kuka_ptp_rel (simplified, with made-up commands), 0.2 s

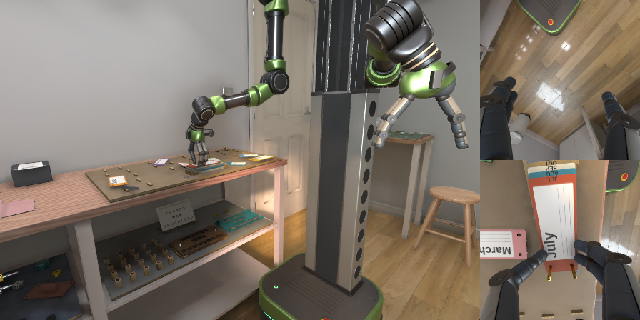R joints 15 -7 86 -40 -72 -95, 394 -373 61, 0 0 -100, 0 100 0, 40, tips 0 -28 145, 12 29 146, -12 29 146. L joints 22 -12 116 -42 -110 -89, 321 391 213, 0 0 -100, -58 82 0, 126, tips 0 75 145, 12 -74 147, -12 -74 147. Torso joints 839. Base. Camera 916 531 295, -63 -75 -22, -76 65 -3

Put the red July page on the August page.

R: GRIP(54.9)
R: SET_thumb({thumb_x 0.0, thumb_y -3.7, thumb_z 0.3})
R: SET_index({index_x 0.0, index_y 3.0, index_z 0.3})
R: SET_middle({middle_x 0.0, middle_y 3.0, middle_z 0.3})
